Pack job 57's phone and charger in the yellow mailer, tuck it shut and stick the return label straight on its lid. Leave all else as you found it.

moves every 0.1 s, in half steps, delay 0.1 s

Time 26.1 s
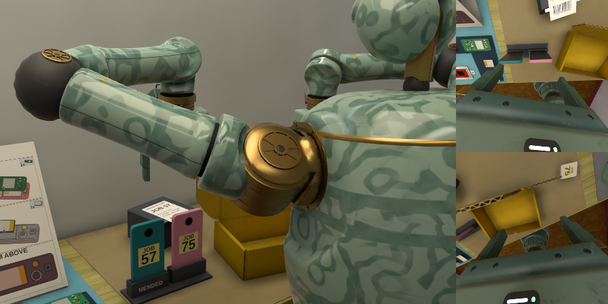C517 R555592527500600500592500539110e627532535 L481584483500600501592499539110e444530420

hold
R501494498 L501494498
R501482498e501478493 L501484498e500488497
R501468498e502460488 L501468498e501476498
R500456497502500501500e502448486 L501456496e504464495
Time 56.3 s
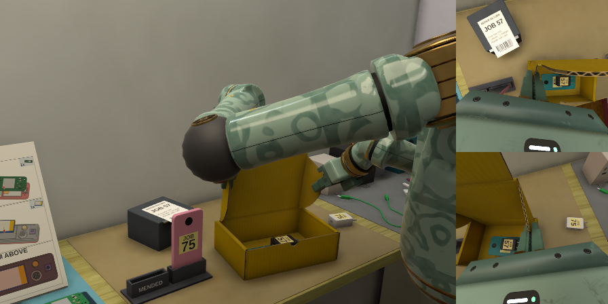C517 R557607533458564564583498556002e644592525 L506599514487590541597502526002e500551419

R496512480514526512500 L518510489517472504500
R497512479518524513500 L520512486522474505500
R497514479520520514500 L519514484525478505500
R500516479522516514500 L518516482526484506500
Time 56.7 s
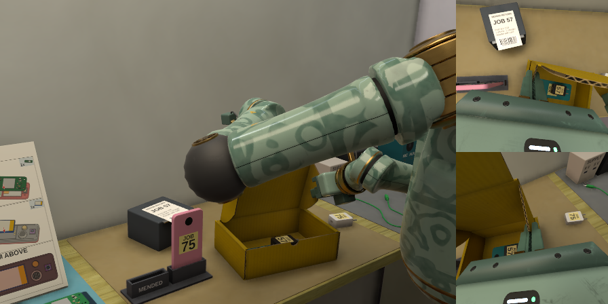C517 R556609529465550579592502539002e641595515 L509601511475581553589499545002e502557412

R501518480525510514500 L517520480528490511500
R503522481528504513500e494502492 L515522479529496512500
R503522484531498513500 L514524478530500515500
R505524485532494512500 L514526478528504516500
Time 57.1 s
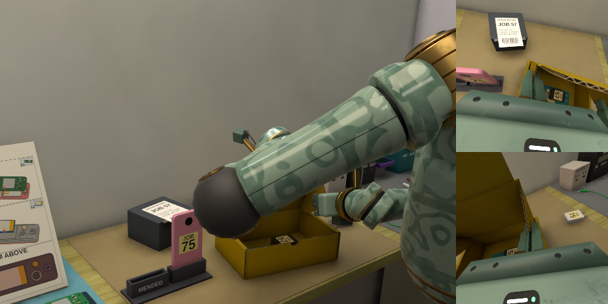C517 R557613526466532588594505534002e640596512 L511604507466567566587495549002e505563403

R506524487532492509500 L513528479526506519500
R505518488527494505500 L511522483518506516500
R501508493 L509514492506504508500
L507506498
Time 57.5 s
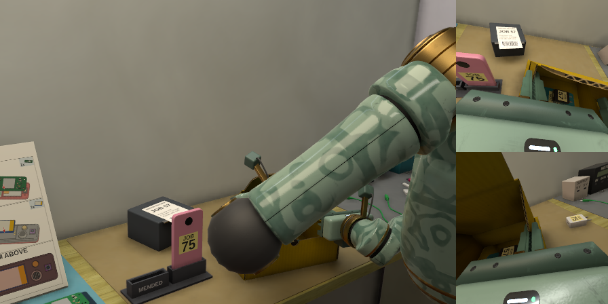C517 R558618524462511592592505538002e640596511 L512609503462549578589496546002e511569392

L506504500497502500500
hold
hold
L506504500497502500518
hold
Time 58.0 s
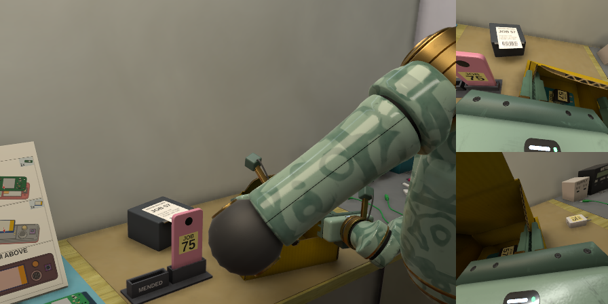C517 R558618524462511592592505538002e640596511 L512609503462549578589496546002e511569392

hold
R500500500
L503494487
L514482465497502503500e494482474
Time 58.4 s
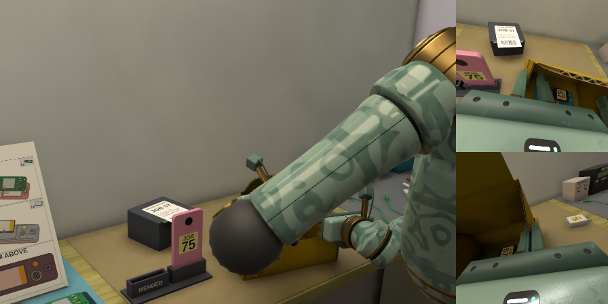C517 R558618524461511591592504539002e640596511 L513609503463550578589496545020e511569391

L514472449496504505500
L503470447493508505500
L482474453489516504500
L457474461482524503500
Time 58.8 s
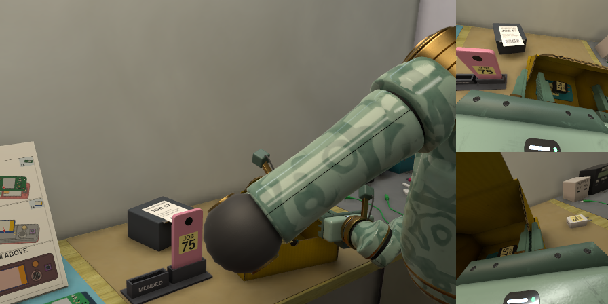C517 R558618524461511591592504539002e640596511 L515604493465552578591500541020e507560382

L444474470476530503500
L444474476476530503500
L455472485478530505500
L467472498476530503500
